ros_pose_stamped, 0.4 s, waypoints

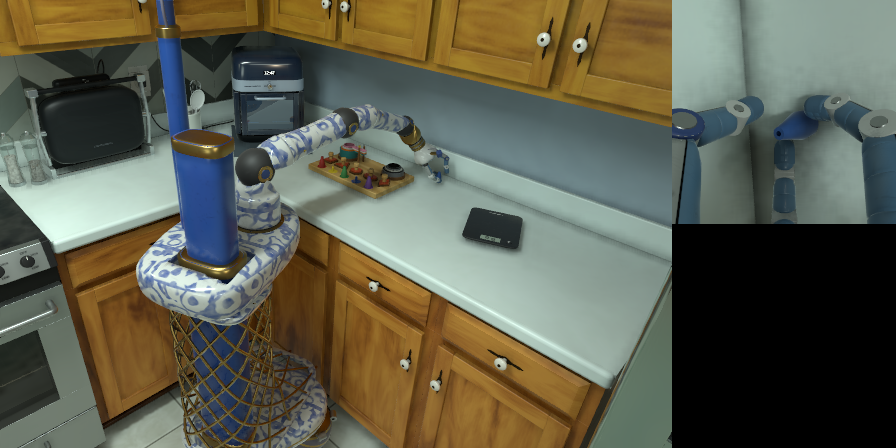R 728 -406 30, 30 -57 -76, -36 67 -65, 37, tips 0 -26 146, 23 13 147, -23 14 146. Base. Camera -1049 -700 795, 81 32 -50, 40 -92 4
pose: {position: {x: 0.7283, y: -0.4056, z: 0.0299}, orientation: {x: -0.227, y: 0.911, z: -0.336, w: 0.081}}
gripper: {position: 0.0368}
thumb: {thumb_x: 0.0000, thumb_y: -0.0264, thumb_z: 0.1463}
index: {index_x: 0.0230, index_y: 0.0130, index_z: 0.1467}
middle: {middle_x: -0.0227, middle_y: 0.0136, middle_z: 0.1461}
base: {forward: 0.0000, left: 0.0000, turn_left: 0.000}

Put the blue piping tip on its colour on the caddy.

pose: {position: {x: 0.7282, y: -0.4056, z: 0.0302}, orientation: {x: -0.227, y: 0.911, z: -0.336, w: 0.081}}
gripper: {position: 0.0299}
thumb: {thumb_x: 0.0000, thumb_y: -0.0258, thumb_z: 0.1464}
index: {index_x: 0.0185, index_y: 0.0105, index_z: 0.1475}
middle: {middle_x: -0.0187, middle_y: 0.0115, middle_z: 0.1469}
